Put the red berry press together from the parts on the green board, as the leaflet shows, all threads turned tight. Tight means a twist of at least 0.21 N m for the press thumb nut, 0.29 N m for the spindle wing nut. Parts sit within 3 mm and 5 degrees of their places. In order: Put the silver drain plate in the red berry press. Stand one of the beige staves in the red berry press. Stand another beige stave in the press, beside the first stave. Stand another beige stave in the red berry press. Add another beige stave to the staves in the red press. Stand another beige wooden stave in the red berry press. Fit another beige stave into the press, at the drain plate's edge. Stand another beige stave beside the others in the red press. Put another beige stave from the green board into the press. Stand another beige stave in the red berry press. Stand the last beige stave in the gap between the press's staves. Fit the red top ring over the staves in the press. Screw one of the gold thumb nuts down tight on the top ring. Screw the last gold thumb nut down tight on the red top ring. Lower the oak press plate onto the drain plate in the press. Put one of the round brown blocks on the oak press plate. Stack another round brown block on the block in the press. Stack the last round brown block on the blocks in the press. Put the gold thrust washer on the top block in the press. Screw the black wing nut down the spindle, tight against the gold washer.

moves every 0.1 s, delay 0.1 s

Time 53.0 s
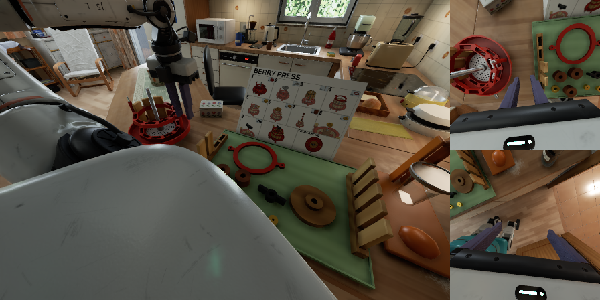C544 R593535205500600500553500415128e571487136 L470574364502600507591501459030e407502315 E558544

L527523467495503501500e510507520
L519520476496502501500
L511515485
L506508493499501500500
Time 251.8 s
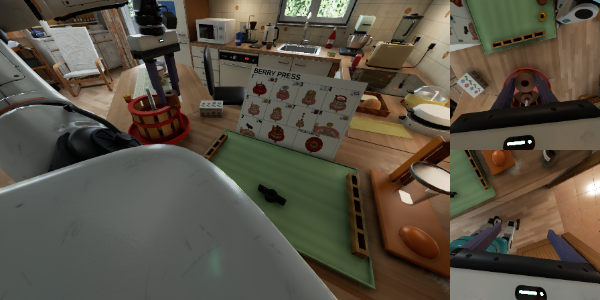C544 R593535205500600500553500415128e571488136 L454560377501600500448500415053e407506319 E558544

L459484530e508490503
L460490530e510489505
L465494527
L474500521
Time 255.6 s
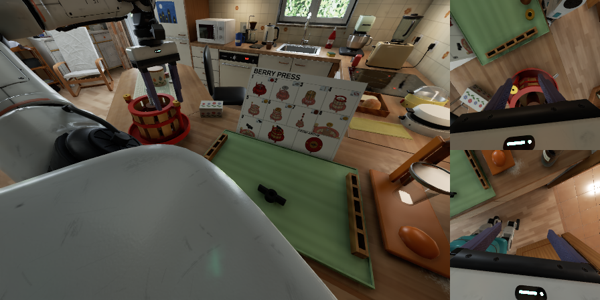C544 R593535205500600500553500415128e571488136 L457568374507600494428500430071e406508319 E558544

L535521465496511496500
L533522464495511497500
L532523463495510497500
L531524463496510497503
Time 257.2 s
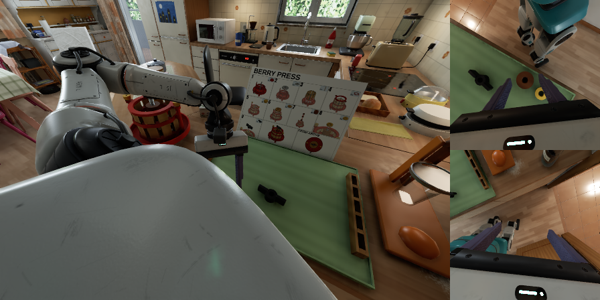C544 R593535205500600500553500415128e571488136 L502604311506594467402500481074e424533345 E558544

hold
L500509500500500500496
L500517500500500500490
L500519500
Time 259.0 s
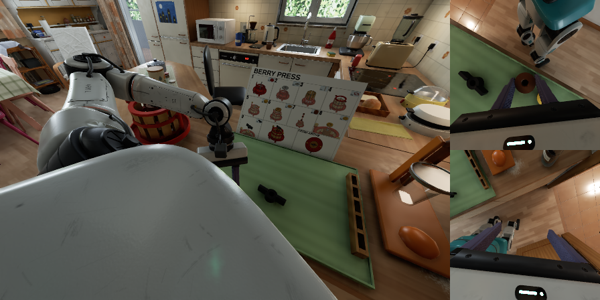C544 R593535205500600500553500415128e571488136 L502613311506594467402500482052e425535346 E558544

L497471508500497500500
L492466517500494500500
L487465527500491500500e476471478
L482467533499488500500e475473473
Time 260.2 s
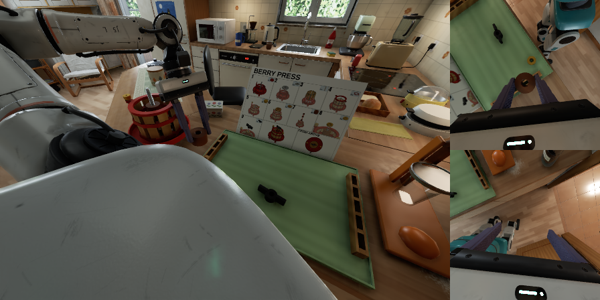C544 R593535205500600500553500415128e571488136 L481578347522594473422501438052e405512321 E558544

L469479536501484501500
L469479536501485501500
L468479535500485501500
L467479534500484501500
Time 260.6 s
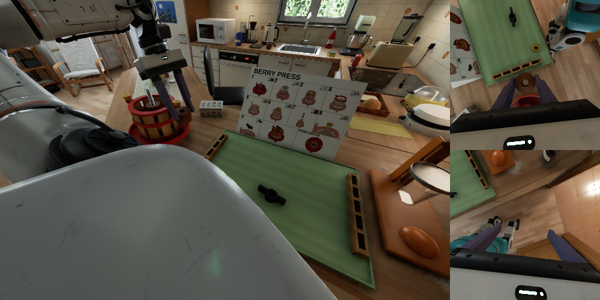C544 R593535205500600500553500415128e571488136 L467568364527594479439500421052e404510318 E558544

L466479533501484500500
L465478532501484500500
L464478531501485501500
L464481530500485501500
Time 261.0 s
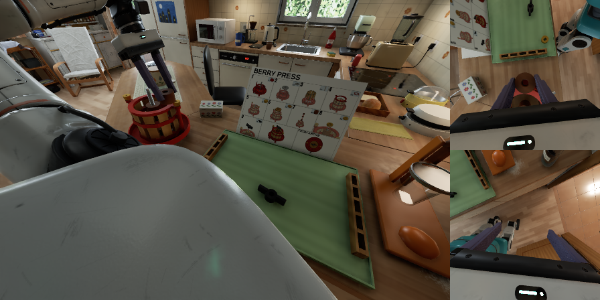C544 R593535205500600500553500415128e571488136 L452558378532594486460501408052e405508318 E558544

L465489528500485501500
L467496526501486501500
L473500520501490501500
L482502513500493501500
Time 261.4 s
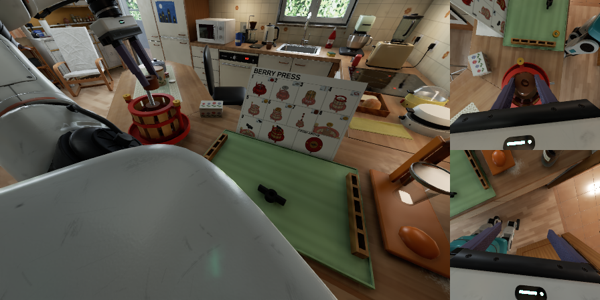C544 R593535205500600500553500415128e571488136 L437553390534594494481500402052e408507322 E558544

L492502506
L498501502
hold
hold
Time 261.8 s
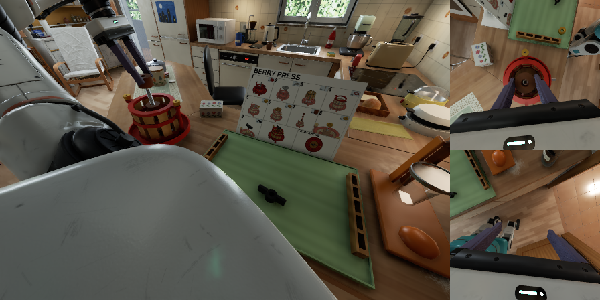C544 R593535205500600500553500415128e571488136 L432553394533594496487500401052e409508324 E558544

L500506500
L500512500
L500516500
L500519500
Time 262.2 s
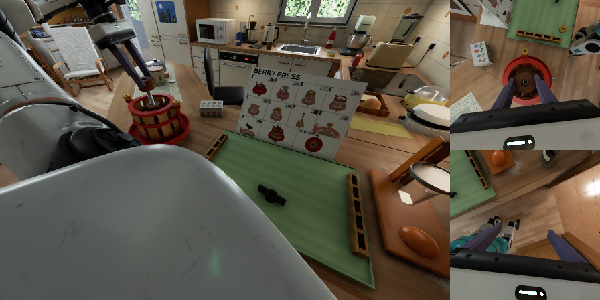C544 R593535205500600500553500415128e571488136 L432557394533594496487500401052e409509323 E558544

L500526500
L500531500
L500527501
L500518500500500500511
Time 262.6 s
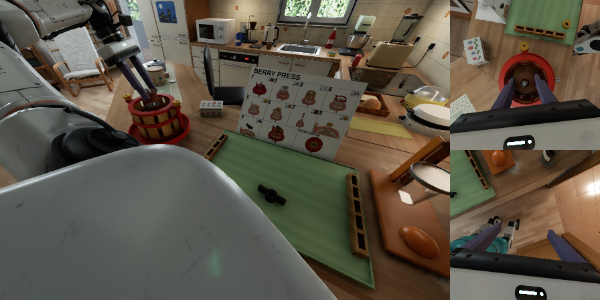C544 R593535205500600500553500415128e571488136 L432568394534594496487500401052e406512322 E558544

L500509500
hold
hold
hold
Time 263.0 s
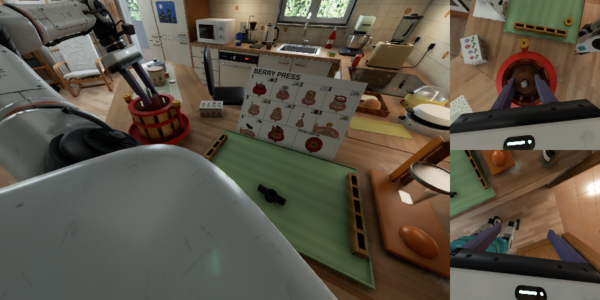C544 R593535205500600500553500415128e571488136 L432572394534594496487500401059e405514322 E558544

hold
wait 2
L500490500
L500480500
L502477497500501500500
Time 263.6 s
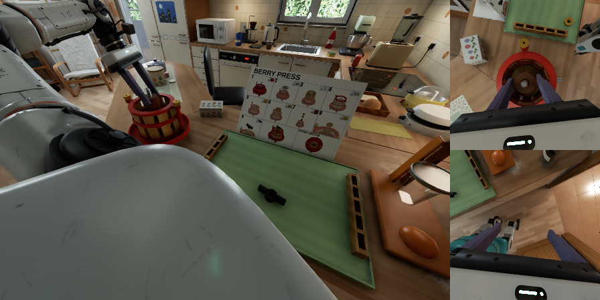C544 R593535205500600500553500415128e571488136 L432570394534594496487500401063e406513322 E558544

L505480493500503500500
L513491484500508500500
L520502474500513500500
L525510468500516500500
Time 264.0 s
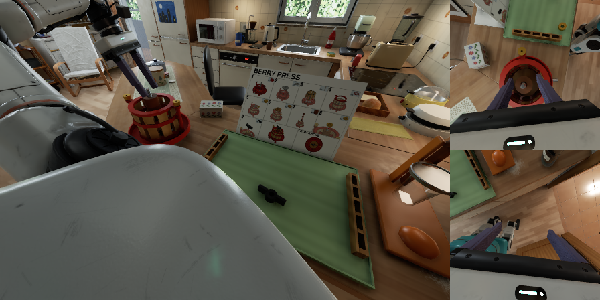C544 R593535205500600500553500415128e571488136 L435563390533594494481500402063e406510321 E558544

L528514464500517499500
L529519463499518499500
L528522464499518500500
L528526465499518500500
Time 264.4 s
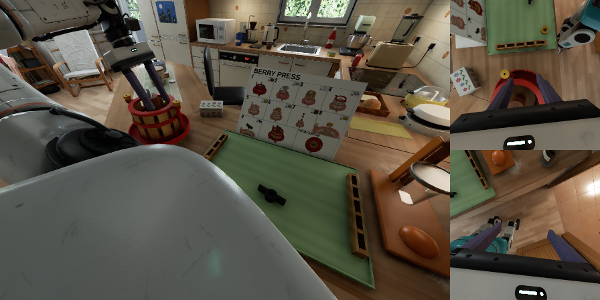C544 R593535205500600500553500415128e571487136 L447569375531594486457501410063e401511314 E558544

L528529465499518499500
L528530464499518499500
L527529465500517500500
L527528465500517500500
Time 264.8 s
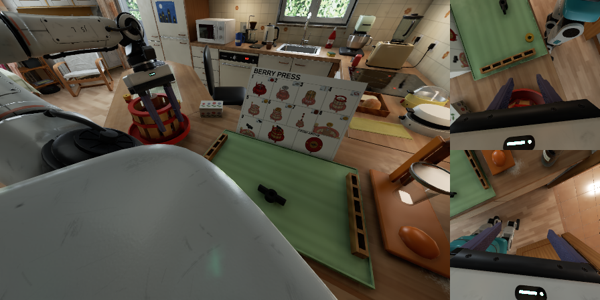C544 R593535205500600500553500415128e571488136 L459581360525594478434500425063e400513312 E558544

L528528465499518499500
L528527465499518499500
L528527465500518500500
L528527464500518500500
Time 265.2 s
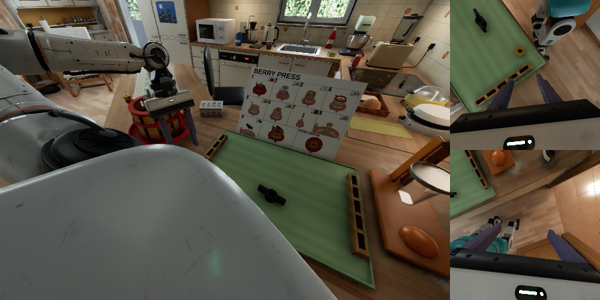C544 R593535205500600500553500415128e571488136 L471593344519594471416500445063e401516317 E558544

L527526464500517500500
L526525467500516499500
L524522471500515499500
L518517477499512500500
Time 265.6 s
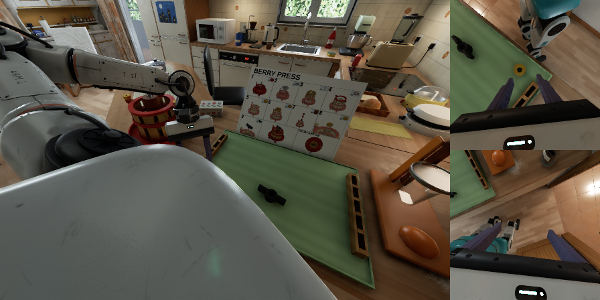C544 R593535205500600500553500415128e571488136 L483605329510594468405500469063e407520328 E558544

L512511485500508500500
L506505493
hold
hold
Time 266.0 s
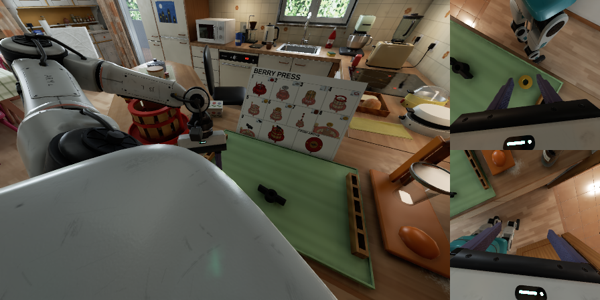C544 R593535205500600500553500415128e571488136 L488610321506594467402500482063e413525335 E558544

hold
L500505500499500500497
L500511500499500500490
L500512500
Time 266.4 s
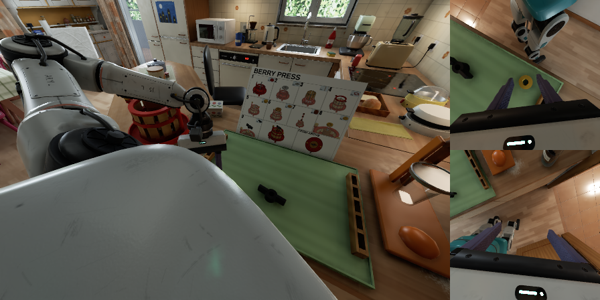C544 R593535205500600500553500415128e571488136 L488611321506594466402500481063e413525335 E558544

L500510500
L500506500
hold
hold
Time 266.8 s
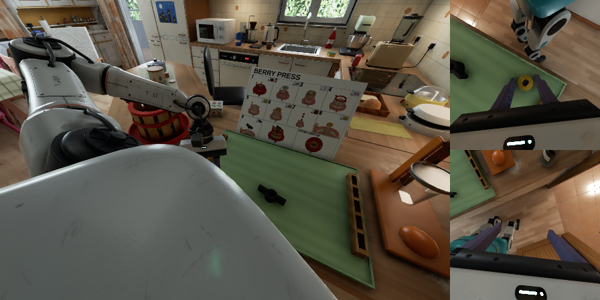C544 R593535205500600500553500415128e571488136 L488615321506594466402500481053e414526336 E558544

L500500500501500500477
hold
hold
hold
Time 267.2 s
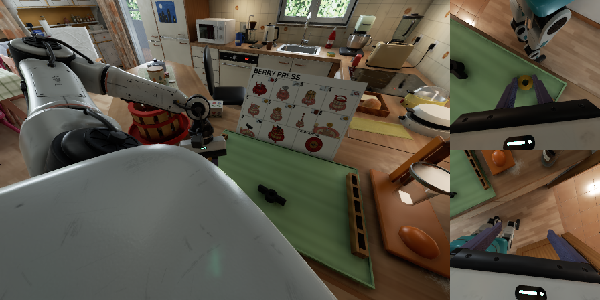C544 R593535205500600500553500415128e571488136 L488616321506594467402500481041e414526336 E558544

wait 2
L499490501
L498478503500499500500
L493467509500496500500
L487461517500493500500e482490478
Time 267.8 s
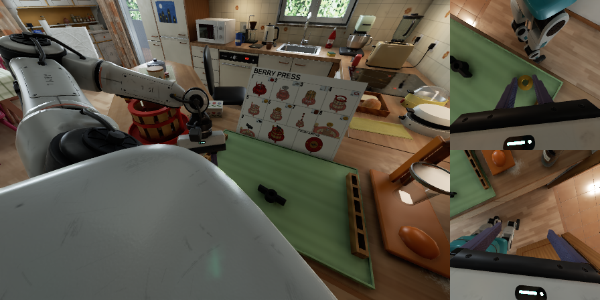C544 R593535205500600500553500415128e571488136 L488609322507594467402500480041e413524335 E558544

L481460524499490500500
L477463528499488500500
L475466532500487500500
L473468534500486500500
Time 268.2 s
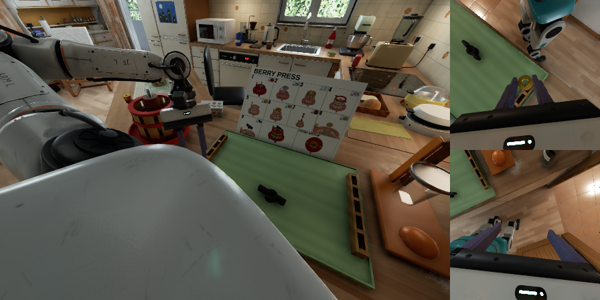C544 R593535205500600500553500415128e571488136 L479592333513594468407500464041e404519324 E558544

L472470535500485501500
L472471536500485501500
L472472536500485500500
L471473537501485500500
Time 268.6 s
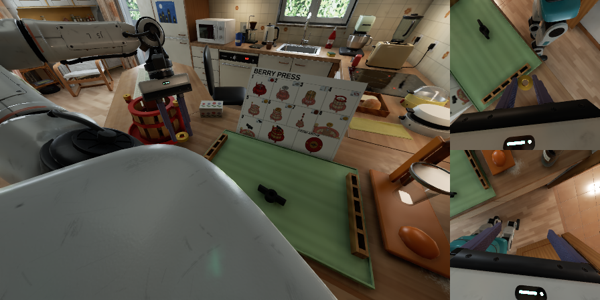C544 R593536205500600500553500415128e571488136 L467579349519594471417500444041e401516316 E558544

L470474537501484501500
L470474537500484501500
L471475538500484501500
L471476539501484501500
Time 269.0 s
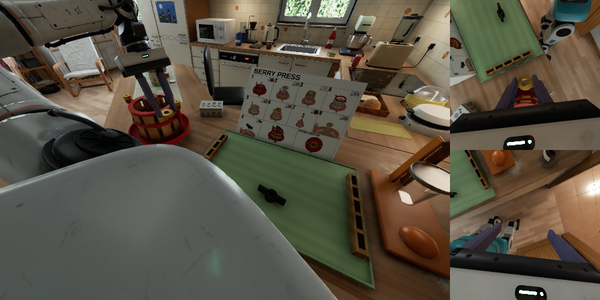C544 R593536205500600500553500415128e571488136 L454567365526594477433500426041e401513315 E558544

L470478539501484501500e511491512
L469480539501484501500e515487514
L470485539501484501500e516491517
L472490537501485501500
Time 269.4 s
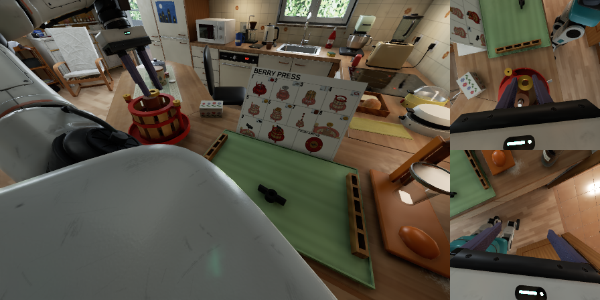C544 R593535205500600500553500415128e571487136 L441557382530594484453500412041e406509320 E558544

L478497529500489501500
L486502519500492501500
L493503510
hold
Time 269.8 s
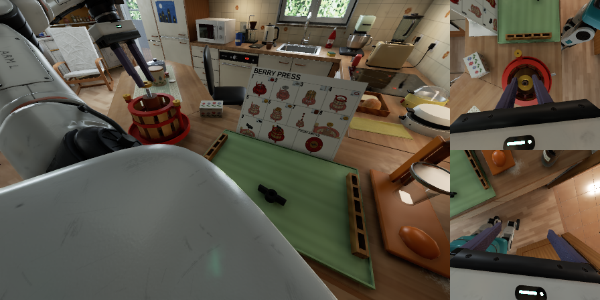C544 R593535205500600500553500415128e571488136 L432556393532594489467500406041e412510327 E558544

hold
hold
L500505500
L500510500
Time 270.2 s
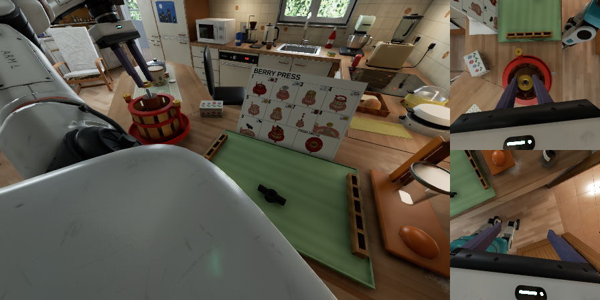C544 R593535205500600500553500415128e571488136 L432556394532594489467500406041e412510328 E558544

L501512500
L500512500
L500511500
L500511500
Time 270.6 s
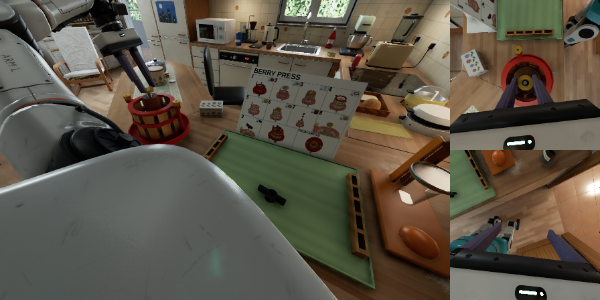C544 R593535205500600500553500415128e571488136 L432562394532594489467500406041e410511327 E558544

L500511500
L500510500501500500510
L500506500
hold
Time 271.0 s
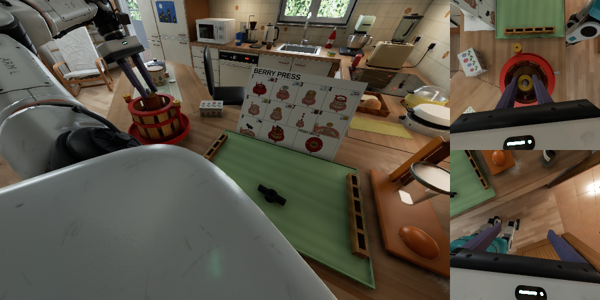C544 R593535205500600500553500415128e571488136 L432566394532594490467501406041e409513326 E558544

hold
hold
hold
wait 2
L500491500
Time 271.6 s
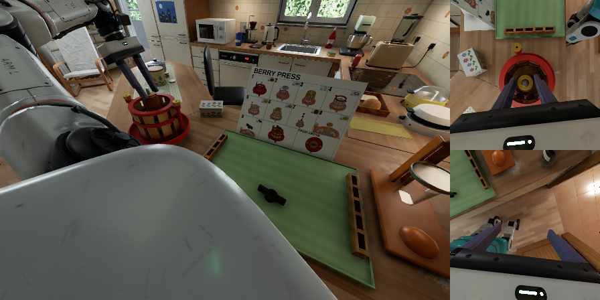C544 R593535205500600500553500415128e571488136 L432566394532594490467501406051e409513326 E558544

L502484498
L512489492500500501500
L523498484500500502500
L532504476501499503500
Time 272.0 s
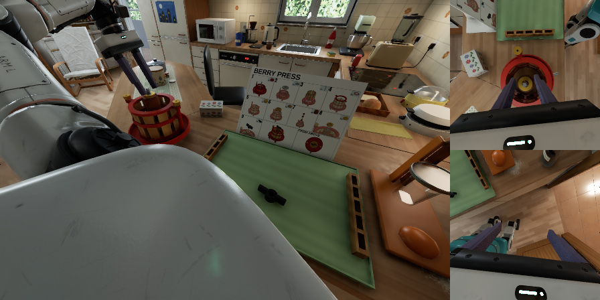C544 R593535205500600500553500415128e571487136 L434562392531595490467501406051e409511325 E558544

L538507471501499503500
L542508469501499503500
L543509469501499503500
L543512469501500503500
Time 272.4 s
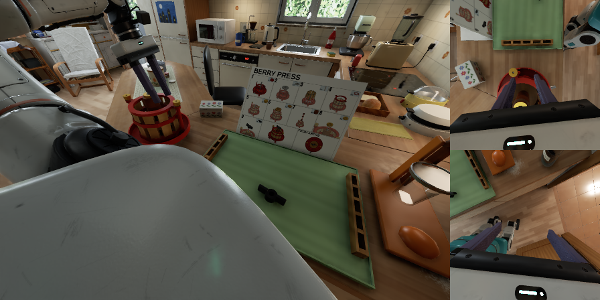C544 R593535205500600500553500415128e571487136 L450565380526596492468501405051e405507316 E558544

L542515469501500503500
L542517470501499503500
L541519471500499503500
L542519471500500502500
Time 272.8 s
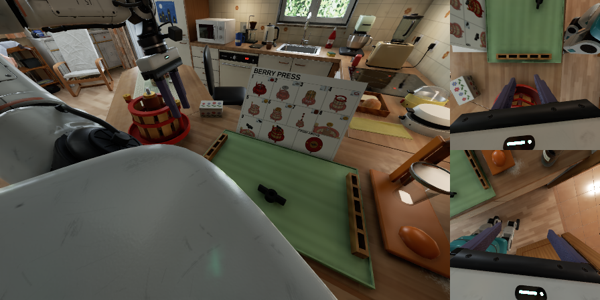C544 R593535205500600500553500415128e571487136 L468571367520598494469501405051e405503314 E558544

L542519470501500502500
L541519470501499503500
L541519470501499503500
L542519471501500502500
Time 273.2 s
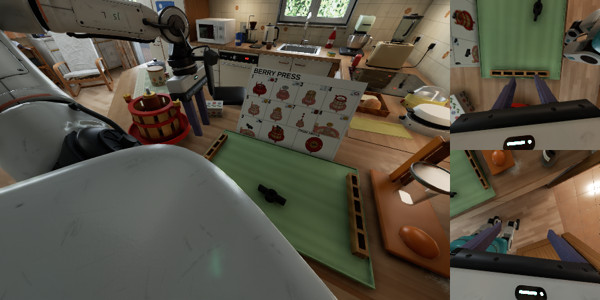C544 R593535205500600500553500415128e571487136 L486579353515599496470500405051e411501321 E558544

L541519471500500502500
L537517473500499502500
L533515477501499502500
L531514479501499502500e538497523
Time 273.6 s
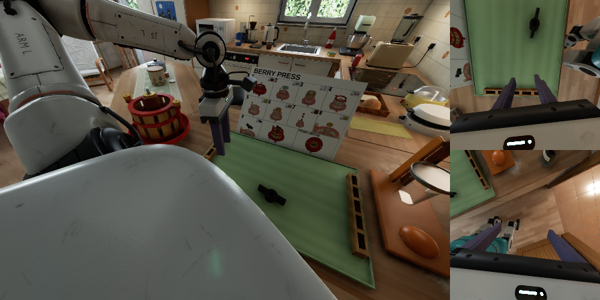C544 R593535205500600500553500415128e571487136 L503587341510599497470500405051e424503334 E558544

L532514479500499502500e549477512
L534515477500500502500e557470505
L537517475501500502500
L540520473501500502500e566490505
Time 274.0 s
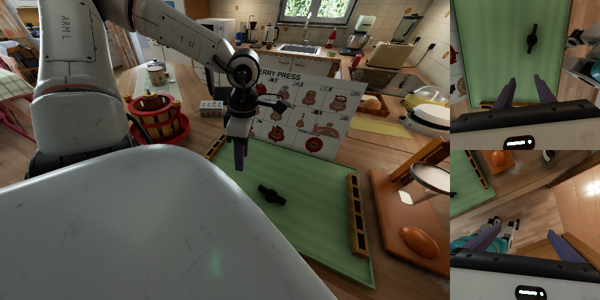C544 R593535205500600500553500415128e571487136 L517594331505600499471500404051e446495340 E558544

L540521473500500501500e562507509
L537520475500499501500e554518511
L529516480500499501500e541520509
L521512486e527517506
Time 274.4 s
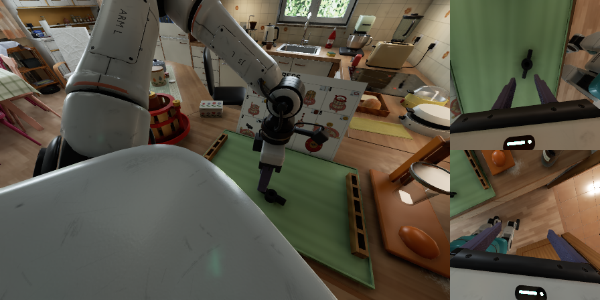C544 R593535205500600500553500415128e571487136 L533603319500600500472500404051e474495343 E558544

L512506493e512511504
hold
hold
L500500501500500500500
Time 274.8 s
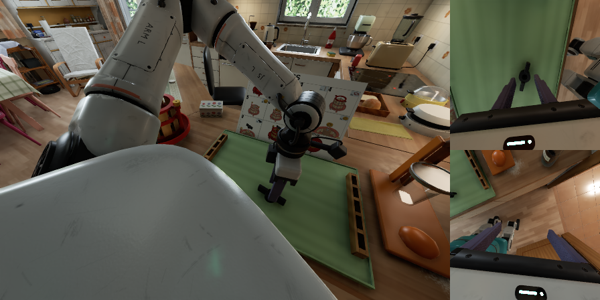C544 R593535205500600500553500415128e571488136 L538606315500600500472500404051e481500345 E558544

hold
hold
L501505500
L502511500500499500496
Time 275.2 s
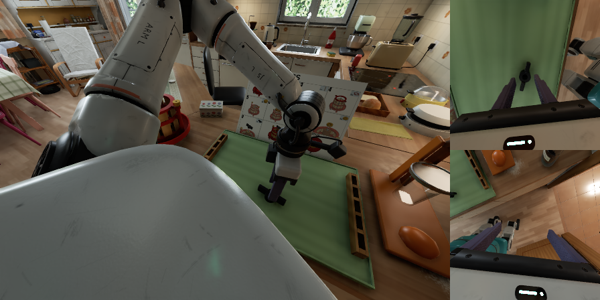C544 R593535205500600500553500415128e571488136 L538606315500600500472500404051e481500345 E558544

L501515500
L501517500500500500493
L500516500e506509503
L500513500e503511505
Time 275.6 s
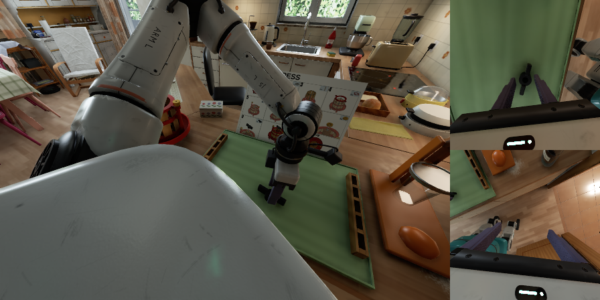C544 R593535205500600500553500415128e571488136 L539612315500600500473500404050e485502345 E558544

L500508500
hold
hold
L500500500500500500477
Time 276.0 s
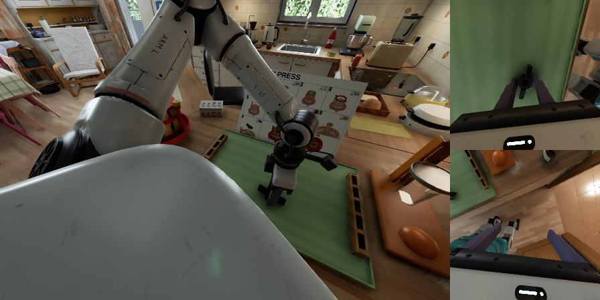C544 R593535205500600500553500415128e571487136 L539616315500600500473500404044e486505346 E558544

hold
hold
hold
hold
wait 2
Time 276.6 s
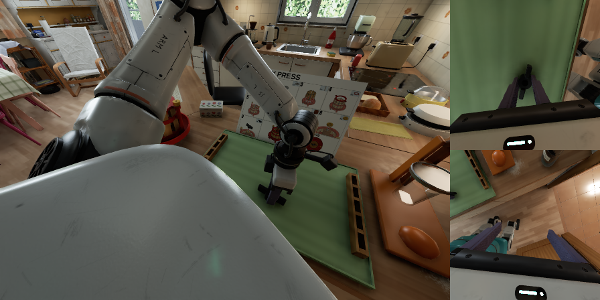C544 R593535205500600500553500415128e571488136 L539616315500600500473500404033e486505346 E558544

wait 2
Le503492495
Le506486491
L500497501e505483489
L499488501e497482490
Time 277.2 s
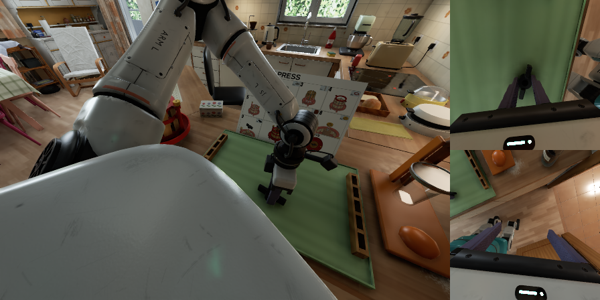C544 R593535205500600500553500415128e571487136 L539616315500600500473500404033e487502344 E558544

L495477504500499500500e483484495
L484468511500497500500
L474464519500496500500
L467466524500495500500
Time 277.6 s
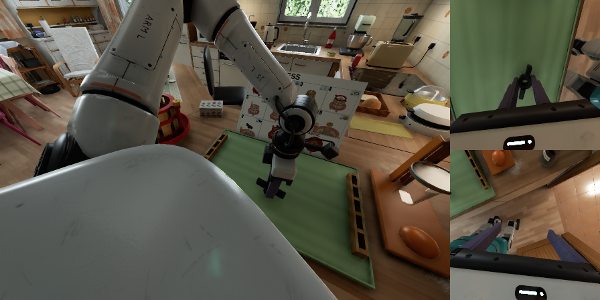C544 R593535205500600500553500415128e570487136 L535607317500600500475500403033e480495342 E558544

L463471527500494501500
L460474529501494501500
L459476529501494501500
L460478528501494501500
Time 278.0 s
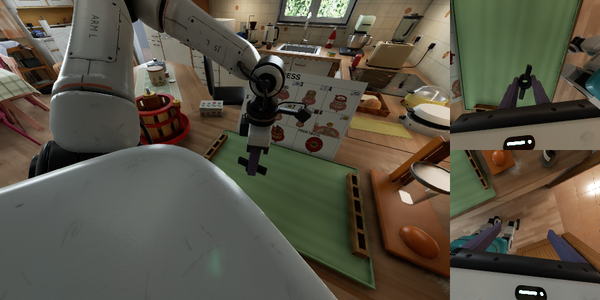C544 R593535205500600500553500415128e571487136 L520594329501600500483500402033e452497344 E558544

L462480528501494502500
L465483525500495502500
L468485523500496502500e469510487
L468485523501495501500e474486476
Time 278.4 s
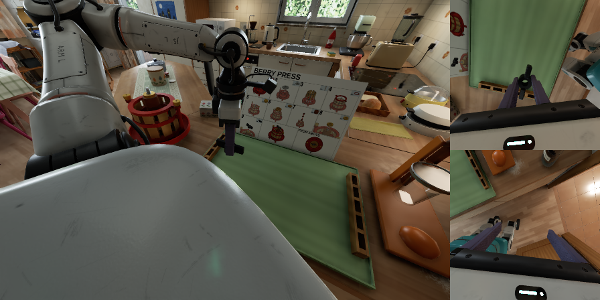C544 R593535205500600500553500415128e571488136 L504585340501600499491500400033e429512342 E558544

L463482527501494501500e471480469
L458481530501494501500
L457481531501494501500
L457480531501493501500
